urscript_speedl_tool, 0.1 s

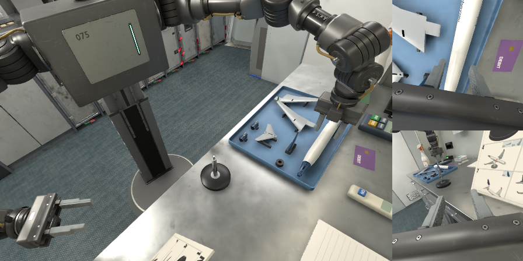R -326 461 192, 99 11 12, 12 0 -99, 50. L 365 508 445, 0 100 0, 73 0 -68, 46. Base. Camera 574, -8 72 69, 99 11 0

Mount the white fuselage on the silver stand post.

speedl(in_tool([0.000, 0.000, 0.000, 0.00, 0.00, 0.00]), a=5) # right
rq_move(139) # right
speedl(in_tool([0.002, 0.003, 0.097, 0.00, 0.00, 0.00]), a=5) # left
rq_move(149) # left
set_base([0.000, 0.000, 0.00])
